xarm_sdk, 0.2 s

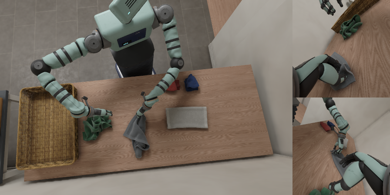R 457 -350 153, 4 6 -100, 53 85 7, 57, tips 13 5 104, 18 74 105, 3 74 105. L 536 -146 24, 4 -9 -100, -43 90 -9, 3, tips 13 -35 102, 18 -50 105, 3 -50 105. Base. Camera 664 -137 1186, -18 7 -98, 41 91 -1
right.set_servo_cartesian([456.6, -349.5, 152.9, 175.9, -0.1, 148.2])
right.set_gripper_position(600)
right.move_thumb(12.5, 4.6, 104.4)
right.move_index(18.2, 74.3, 105.1)
right.move_middle(3.3, 74.0, 104.9)
left.set_servo_cartesian([536.1, -145.8, 24.3, -174.6, -0.1, -154.5])
left.set_gripper_position(28)
left.move_thumb(13.4, -34.7, 102.3)
left.move_index(17.6, -50.2, 104.7)
left.move_middle(2.8, -49.8, 104.5)
base.move(0.0, 0.0, 0.0)

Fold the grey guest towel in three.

right.set_servo_cartesian([456.7, -349.3, 152.6, 176.0, -0.1, 148.2])
right.set_gripper_position(605)
right.move_thumb(12.5, 4.3, 104.4)
right.move_index(18.2, 73.9, 105.1)
right.move_middle(3.3, 74.2, 105.0)
left.set_servo_cartesian([525.8, -130.8, 25.6, -174.2, 0.0, -154.7])
left.set_gripper_position(0)
left.move_thumb(14.3, -48.2, 96.4)
left.move_index(17.0, -39.0, 100.5)
left.move_middle(3.3, -44.4, 102.0)
base.move(0.1, 0.1, 0.0)
